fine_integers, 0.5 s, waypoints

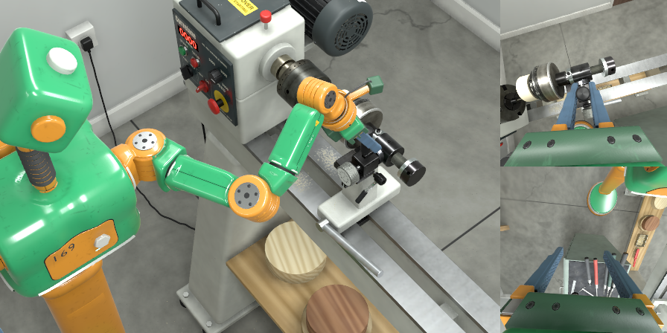R 273 -232 1307, 0 0 -100, 0 100 0, 80. L 250 555 1181, 9 51 -85, 98 -19 -1, 21. Camera 927 -169 2422, -50 33 -80, 60 80 -4
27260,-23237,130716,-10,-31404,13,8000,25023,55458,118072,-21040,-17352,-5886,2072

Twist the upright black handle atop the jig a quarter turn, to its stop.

27290,-23249,130709,1,-31411,-4,8000,25344,55291,118010,-24369,-13593,-6503,0
